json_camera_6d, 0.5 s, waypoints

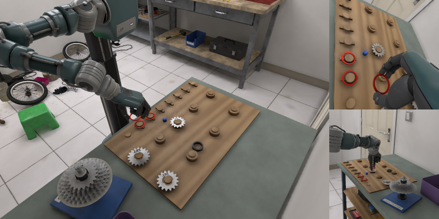R -106 21 775, 5 75 66, 97 -18 13, 37, tips 15 20 124, 24 73 125, 6 72 125, -10 42 56, -22 42 51. Base. Camera 653, -4 -74 -67
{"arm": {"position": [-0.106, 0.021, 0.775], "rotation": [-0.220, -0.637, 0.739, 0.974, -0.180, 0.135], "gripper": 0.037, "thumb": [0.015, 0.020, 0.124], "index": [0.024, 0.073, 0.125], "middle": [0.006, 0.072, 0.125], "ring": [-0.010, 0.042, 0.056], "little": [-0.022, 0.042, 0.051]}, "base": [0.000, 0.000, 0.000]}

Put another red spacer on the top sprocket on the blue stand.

{"arm": {"position": [-0.194, 0.081, 0.617], "rotation": [-0.069, -0.647, 0.759, 0.997, -0.076, 0.026], "gripper": 0.022, "thumb": [0.015, 0.029, 0.123], "index": [0.023, 0.068, 0.125], "middle": [0.006, 0.068, 0.124], "ring": [-0.010, 0.042, 0.056], "little": [-0.021, 0.041, 0.052]}, "base": [0.000, 0.000, 0.000]}
